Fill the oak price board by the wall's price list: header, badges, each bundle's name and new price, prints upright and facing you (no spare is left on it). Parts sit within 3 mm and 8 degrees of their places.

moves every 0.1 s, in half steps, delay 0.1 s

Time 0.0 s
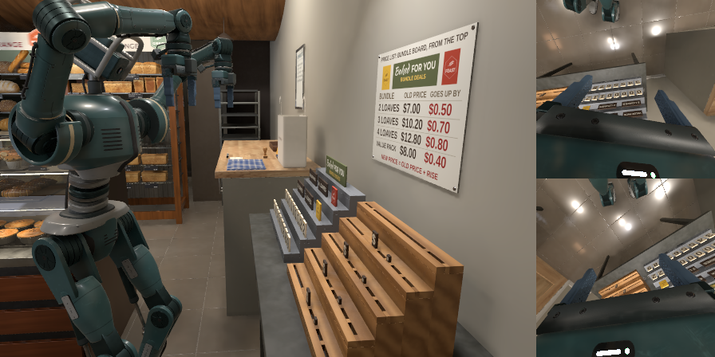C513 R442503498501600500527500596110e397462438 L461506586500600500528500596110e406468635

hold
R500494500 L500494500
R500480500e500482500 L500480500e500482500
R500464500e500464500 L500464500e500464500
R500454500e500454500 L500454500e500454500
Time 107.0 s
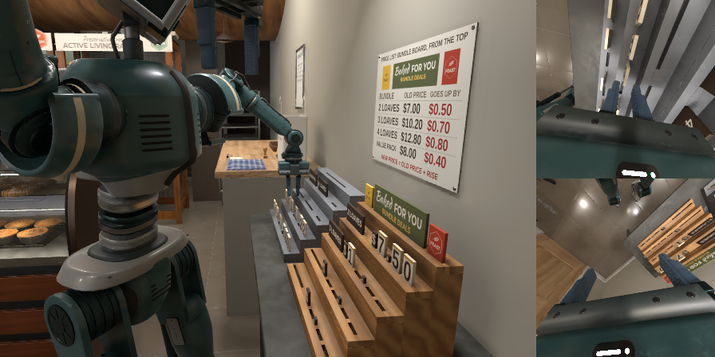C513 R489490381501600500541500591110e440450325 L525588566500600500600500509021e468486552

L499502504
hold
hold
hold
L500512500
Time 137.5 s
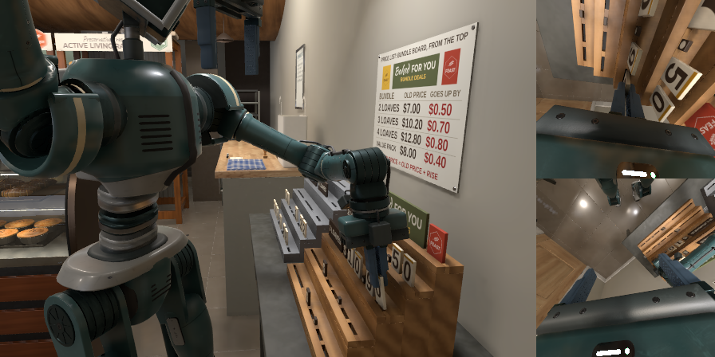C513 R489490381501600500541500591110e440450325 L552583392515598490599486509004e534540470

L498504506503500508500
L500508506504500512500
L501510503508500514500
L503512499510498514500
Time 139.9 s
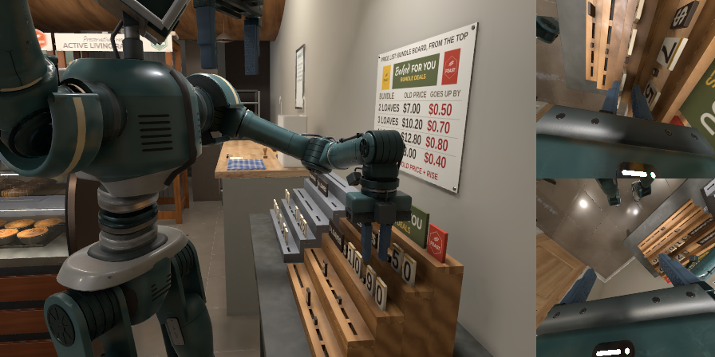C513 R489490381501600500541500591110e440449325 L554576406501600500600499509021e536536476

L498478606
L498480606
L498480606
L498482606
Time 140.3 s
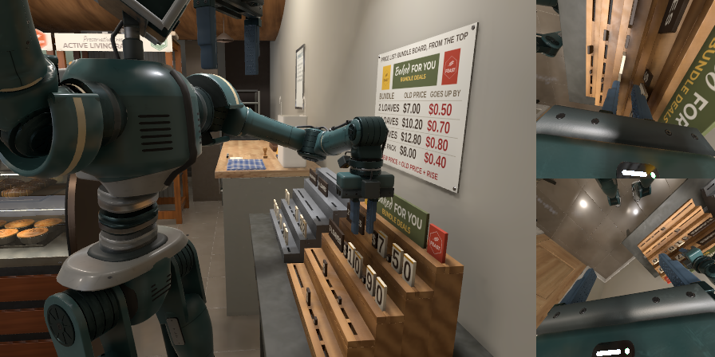C513 R489490381501600500541500591110e440450325 L553571429501600500600499508021e535531498

L498482606
L498484606
L498486606
L498488606
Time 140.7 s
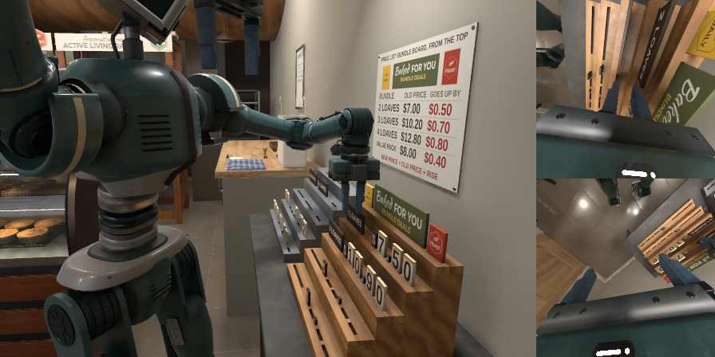C513 R489490381501600500541500591110e440450325 L553567452500600500600500508021e527526519

L498488606
L498488606
L498490606
L498492606
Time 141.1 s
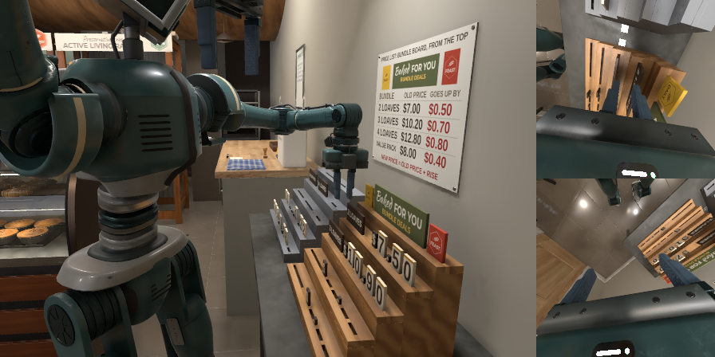C513 R489490381501600500541500591110e440450325 L552565475500600500600500508021e514516536

L500494607
L500494607
L497496608
L498498606
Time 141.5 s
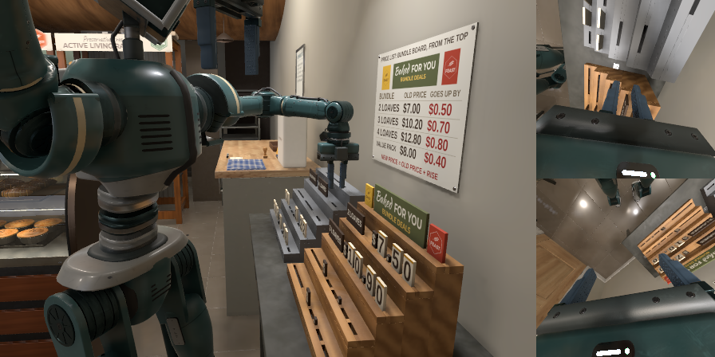C513 R489490381501600500541500591110e440450325 L552563498500600500600500508021e498503547

L500500607500498500500
L500502607
L498502606
L498502606e464482505
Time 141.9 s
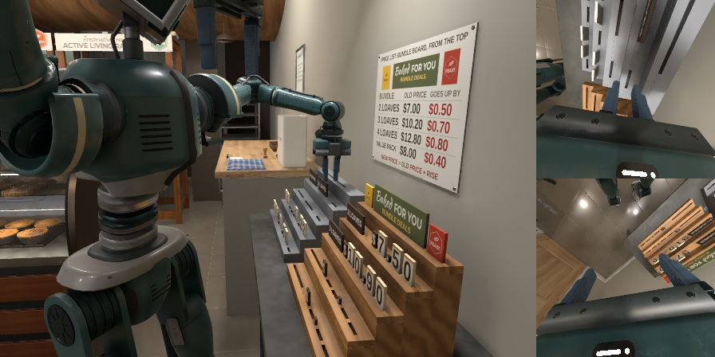C513 R489490381501600500541500591110e440450325 L552563522500600500600500509021e486492550

L499504603
L500508596
L498510583
L498512566501500498500
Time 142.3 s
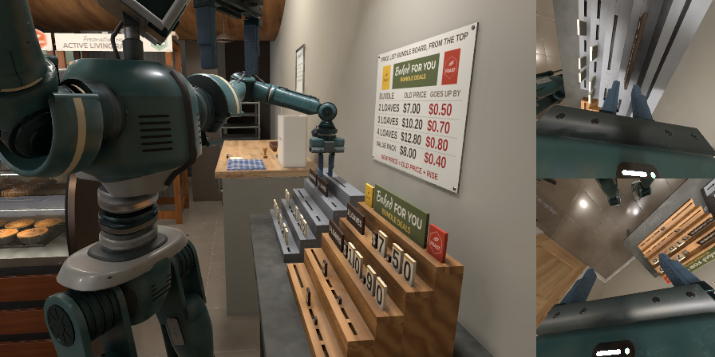C513 R489490381501600500541500591110e440450325 L551564544500600500600500509021e480489551

L500512545
L500510528
L499506513
hold
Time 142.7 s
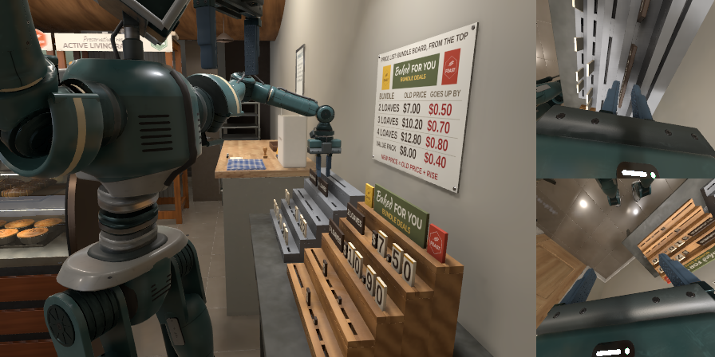C513 R489490381501600500541500591110e440450325 L551567552501600500600499509021e479489551

L500500500
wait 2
L501512498
L501524498499500502500
L502532501
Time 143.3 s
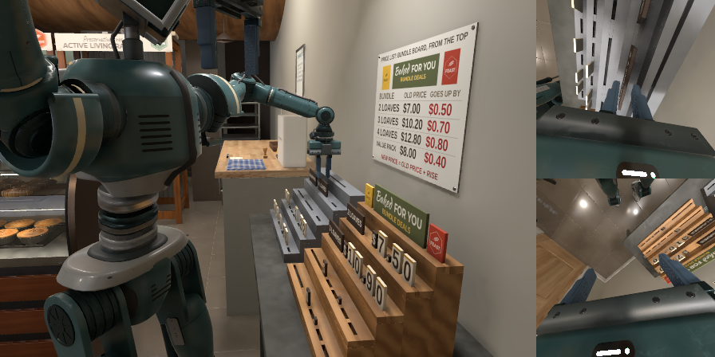C513 R489490381501600500541500591110e440450325 L551568552501600500600499509021e480489551

L502534501
L500528500
L500518500500500500478
L500510500
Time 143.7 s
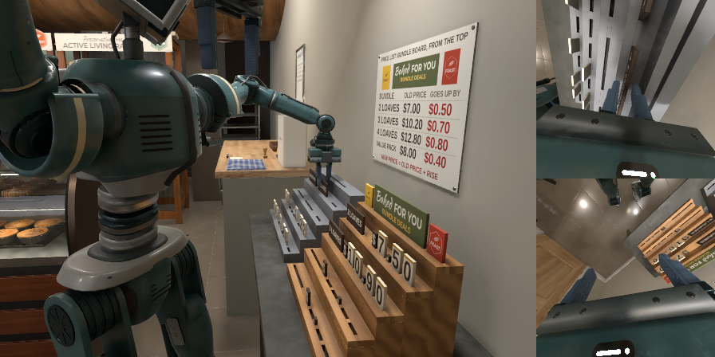C513 R489490381501600500541500591110e440450325 L551575552500600500600500509021e482491551

hold
hold
hold
L500490500
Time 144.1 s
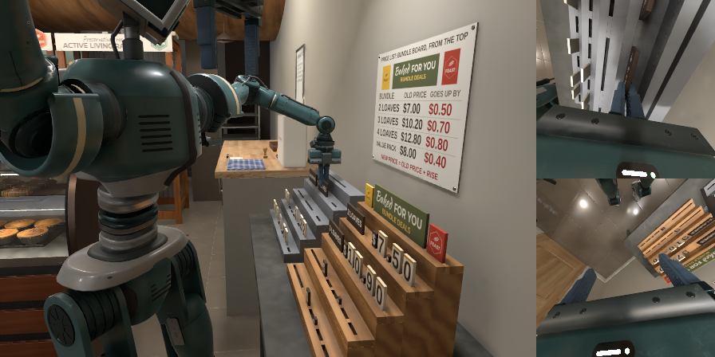C513 R489490381501600500541500591110e440450325 L551576552500600500600500509005e482491551

L501478498
L498460493
L497448486
L493456467
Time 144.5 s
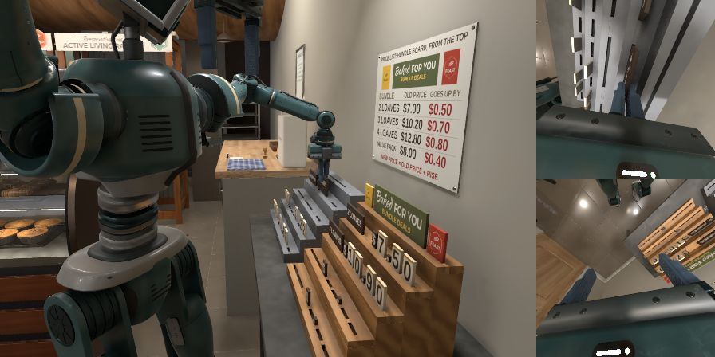C513 R489490381501600500541500591110e440450325 L551570551500600500600500509004e481490551

L488476446
L484496425
L479508409
L478514400500500500500
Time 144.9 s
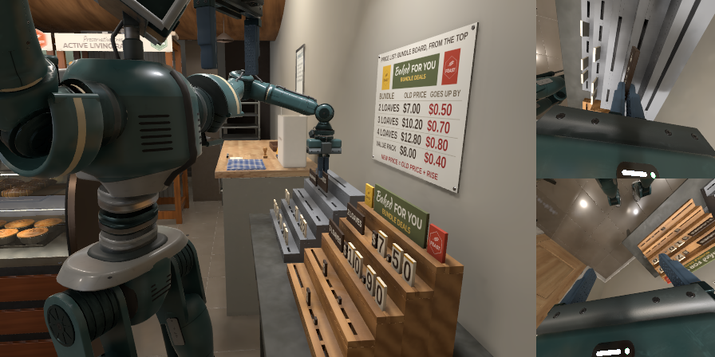C513 R489490381501600500541500591110e440450325 L548565538500600500600500509004e478487551

L477516397
L479520398
L479522398
L479524398
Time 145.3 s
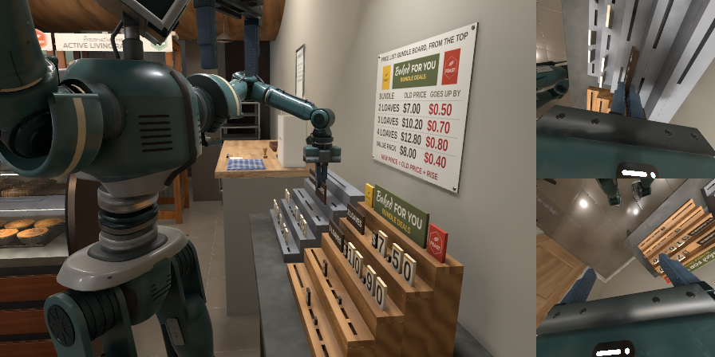C513 R489490381501600500541500591110e440450325 L544569516500600500600500509004e481488551

L478526400500500500500
L478528400
L478528400
L478530400
